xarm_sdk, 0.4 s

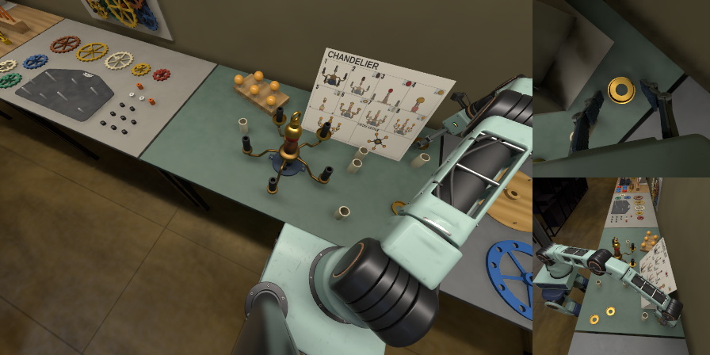R 688 -229 30, 10 15 -98, 80 -59 -1, 82. Base. Camera -24 161 683, 40 18 -90, 42 -91 0
arm.set_servo_cartesian([687.6, -229.0, 29.8, -179.5, -10.2, 53.5])
arm.set_gripper_position(506)
base.move(0.0, 0.0, 0.0)

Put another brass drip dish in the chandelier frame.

arm.set_servo_cartesian([687.4, -229.3, 29.8, -179.6, -10.3, 53.5])
arm.set_gripper_position(315)
base.move(-0.1, 0.2, 0.0)
